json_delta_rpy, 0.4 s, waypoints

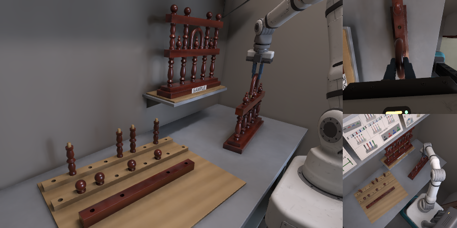R 449 -385 318, 2 -14 -99, -99 -11 0, 17. Base. Camera 94 684 494, 59 -72 -36, -76 -65 6

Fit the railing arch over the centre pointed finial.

{"arm": {"position": {"x": -3.8, "y": -1.1, "z": -11.9}, "rotation": {"roll": 0.0, "pitch": 0.1, "yaw": 0.0}, "grip": 0.00}}
